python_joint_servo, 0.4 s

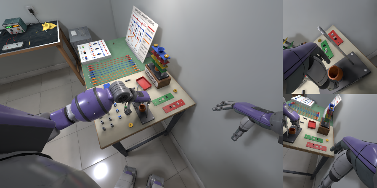R joints 17 93 -31 133 67 -32 28, 328 -249 200, -8 16 -98, 91 42 0, 96, tips 15 -12 123, 21 106 124, 4 106 125, -13 107 122. L joints 26 38 -42 111 36 -57 -4, 390 96 56, 6 5 -100, -66 75 0, 36, tips 15 -11 124, 15 -82 126, 7 -44 74, -10 -40 66. Torso joints 523. Base. Camera 93 20 605, 56 16 -82, 27 -96 0
right.servo_j([0.301, 1.619, -0.540, 2.317, 1.165, -0.565, 0.490])
right.gripper.move(0.096)
right.move_thumb(0.015, -0.012, 0.123)
right.move_index(0.021, 0.106, 0.124)
right.move_middle(0.004, 0.106, 0.125)
right.move_ring(-0.013, 0.107, 0.122)
left.servo_j([0.460, 0.666, -0.733, 1.942, 0.633, -1.000, -0.072])
left.gripper.move(0.036)
left.move_thumb(0.015, -0.011, 0.124)
left.move_index(0.015, -0.082, 0.126)
left.move_middle(0.007, -0.044, 0.074)
left.move_ring(-0.010, -0.040, 0.066)
torso.move(0.523)
base.move(0.000, 0.000, 0.000)

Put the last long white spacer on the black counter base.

right.servo_j([0.302, 1.617, -0.539, 2.318, 1.164, -0.567, 0.491])
left.servo_j([0.378, 0.876, -0.665, 2.054, 0.829, -0.928, -0.129])
left.gripper.move(0.015)
left.move_thumb(0.015, -0.026, 0.124)
left.move_index(0.015, -0.069, 0.126)
